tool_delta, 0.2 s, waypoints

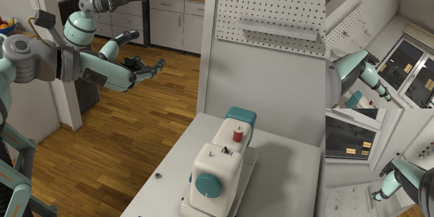R -32 220 519, 61 -12 79, 68 59 -44, 38, tips 15 10 125, 15 82 126, 6 44 74, -10 40 66. L -125 249 1010, 42 2 -91, -84 38 -38, 96, tips 15 12 123, 21 -106 124, 4 -106 125, -13 -107 122. Camera 881, 0 57 82, 100 0 0

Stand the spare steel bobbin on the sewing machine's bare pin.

R478517505508502526488t500509500i500491500m500500501r500500500 L500500500
